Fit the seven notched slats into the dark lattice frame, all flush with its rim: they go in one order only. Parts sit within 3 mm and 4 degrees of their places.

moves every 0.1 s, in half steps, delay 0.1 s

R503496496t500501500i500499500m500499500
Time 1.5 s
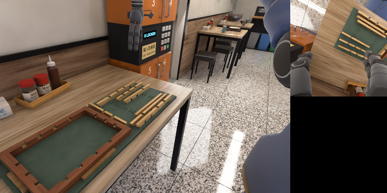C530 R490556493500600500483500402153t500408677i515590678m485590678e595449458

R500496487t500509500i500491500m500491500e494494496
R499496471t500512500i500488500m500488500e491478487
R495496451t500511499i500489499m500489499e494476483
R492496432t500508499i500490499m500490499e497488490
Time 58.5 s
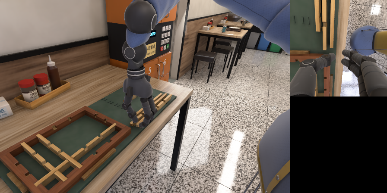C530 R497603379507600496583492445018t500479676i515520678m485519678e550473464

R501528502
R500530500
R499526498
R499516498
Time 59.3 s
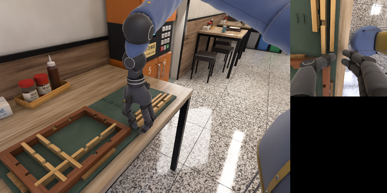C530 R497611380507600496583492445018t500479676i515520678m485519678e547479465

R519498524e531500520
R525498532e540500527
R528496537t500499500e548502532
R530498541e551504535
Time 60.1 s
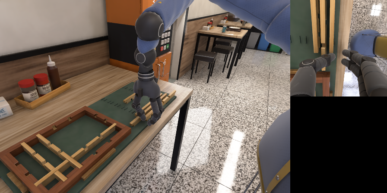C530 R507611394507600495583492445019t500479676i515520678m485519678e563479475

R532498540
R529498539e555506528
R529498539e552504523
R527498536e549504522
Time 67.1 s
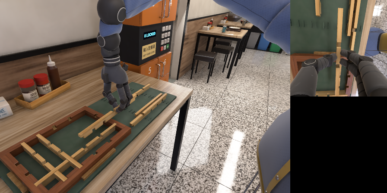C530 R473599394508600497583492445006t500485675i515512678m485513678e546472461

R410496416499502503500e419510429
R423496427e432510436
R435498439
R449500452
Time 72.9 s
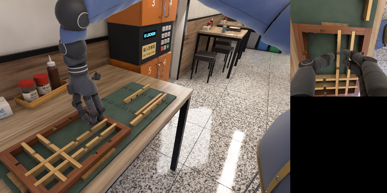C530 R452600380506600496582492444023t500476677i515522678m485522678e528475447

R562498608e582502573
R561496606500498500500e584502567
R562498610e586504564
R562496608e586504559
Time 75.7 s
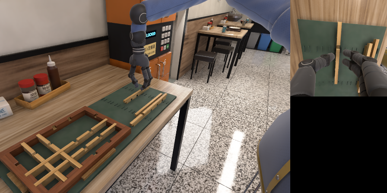C530 R496608463506600495583492445023t500476677i515522678m485522678e591483488

R502514499e496508502
hold
hold
hold
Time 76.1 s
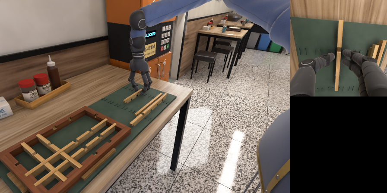C530 R497613463507600495583492445023t500476677i515522678m485522678e590484488

hold
Rt500505500i500494500m500495500
hold
Rt500505500i500494500
Rt500505500i500494500m500495500
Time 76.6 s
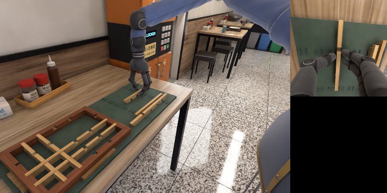C530 R497613463506600495583492445015t500481677i515517678m485518678e590484488

Rt500505500i500494500m500495500
Rt500501500i500499499m500495500
Rt500505498i500495498m500497499
Rt500516492i500487494m500490495
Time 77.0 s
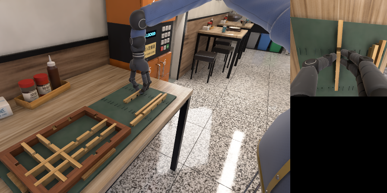C530 R497613463506600495583492445010t500483677i515515679m485514678e590484488

Rt500526487i500479491m500482492
Rt500528485i500477489m500480490
R501494497
R501488497
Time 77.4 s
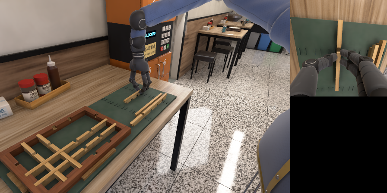C530 R497613463506600495583492445006t500485676i515513678m485514677e590484488

R501474497m500480491
R501456497
R500444496
R500440496
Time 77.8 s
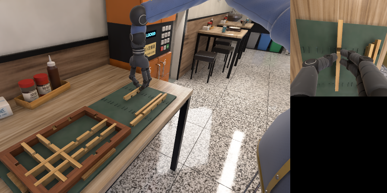C530 R496607463506600495583492445006t500485676i515513678m485514677e592482487

R491448482500492500500
R474466462500480500500e466474481
R456484435501466497500
R439492412501454497500
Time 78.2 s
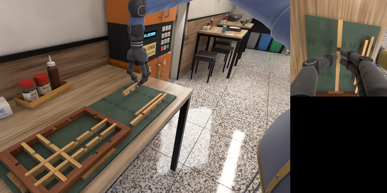C530 R493599458506600496588492453006t500485676i515513678m485514677e590477485

R429496395500446500500e396480454
R426498390500444500500e394478446
R428496389500444500500e393478440
R427496387498444501500e395482435
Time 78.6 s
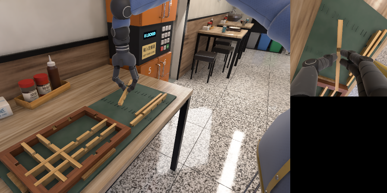C530 R478598436509600499599491489006t500485676i515513678m485514677e569471475

R427496387498444501500e399484430
R427498387501444502500e401488425
R424496386499444503500e403490419
R426496385498442501500e407490415
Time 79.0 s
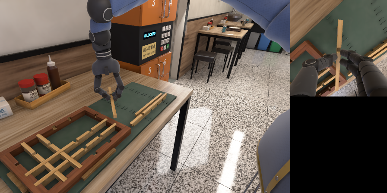C530 R463598413508600503595491530006t500485676i515513678m485514677e547467459

R428496384498444501500e410494411
R429496383501446502500e414494407
R432496389501450502500e423496407
R438498395498456501500e432500411
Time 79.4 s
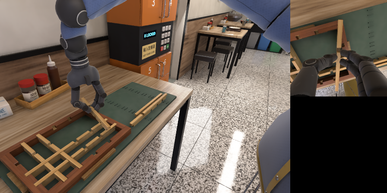C530 R448598389507600506575491565006t500485676i515513678m485514677e528464439

R447498408498466501500
R456498426499474503500
R467502445499482503500
R478506462500490500500
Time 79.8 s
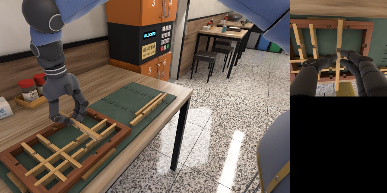C530 R437599371506600507558491581006t500485676i515513678m485514677e516463422

R488510477500494500500
R495512487
R500512496499500503500
R501510497
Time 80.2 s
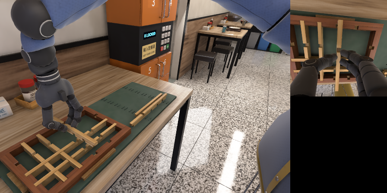C530 R434601367505600507555491583006t500485676i515513678m485514677e512465417

R501510497
R501508497
R501504497
hold
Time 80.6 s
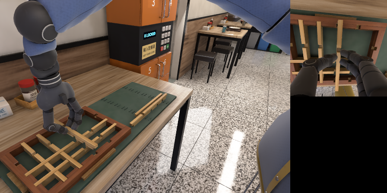C530 R434604366505600507555492583006t500485676i515513678m485514677e512467418

R502498499
hold
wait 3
R498498496
hold
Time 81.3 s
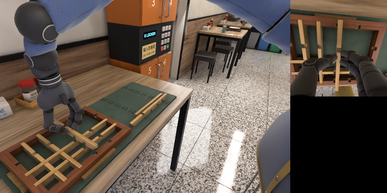C530 R434604367505600506555492583006t500485676i515513678m485514677e512467418

R498500496
R498502496
R497502495500502500500
R497502495
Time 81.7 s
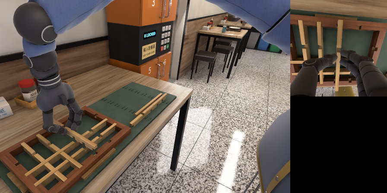C530 R434604366505600506555492583006t500485676i515513678m485514677e511468417

R498504496
R501508497
R501510497502500504500
R503512496504500507500
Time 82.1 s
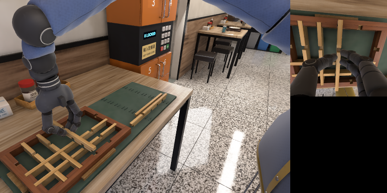C530 R433606366505600506556492583006t500485676i515513678m485514677e511469417

R503510496505500506500
R503508496505500504500
R503504496502500504500
R506502495
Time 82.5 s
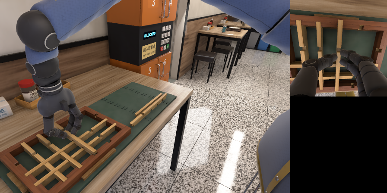C530 R433608366501600509556492582006t500485676i515513678m485514677e510469417

R506500495
R506500495
R503502496
R501506497
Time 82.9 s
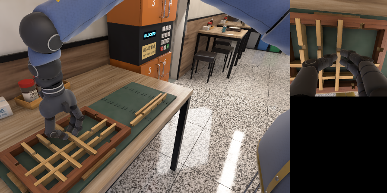C530 R434609365500600509556493582006t500485676i515513678m485514677e511470418

R497510499498500496500
R496510500497500495500
R496508502497500495500
R498510501498500496500
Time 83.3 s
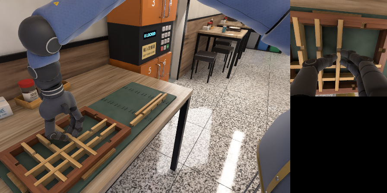C530 R434611365502600508556492582006t500485676i515513678m485514677e510472418

hold
R498508501499500498500
Rt500526487i500478490m500479490
hold
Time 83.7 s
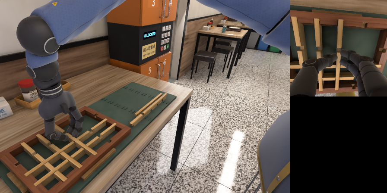C530 R434611365504600507556492582006t500486675i515513677m485514677e509472418

hold
R500506500
R501500497
R503492496499500498500
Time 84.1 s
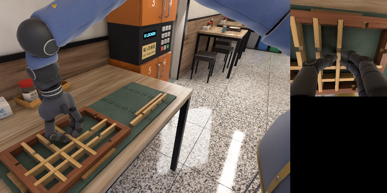C530 R434613366505600506556492582006t500485676i515513678m485514677e509473418

R504492495
R504494495499500498500
R504496495
R503498496
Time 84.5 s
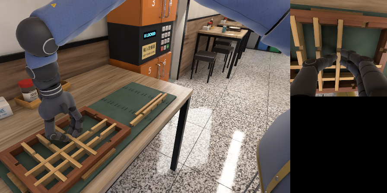C530 R434612366506600506556492583006t500485676i515513678m485514677e509473418

R501500497
hold
R499502498
hold
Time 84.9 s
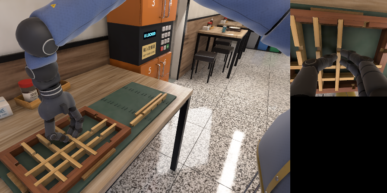C530 R434612365506600506556492583006t500485676i515513678m485514677e509473418

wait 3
Rt500514495i500489496m500489496
Rt500501500i500499500m500499500
Rt500499500i500501500m500501500
Rt500498499i500502499m500502499
R501492497t500497499i500503499m500503499
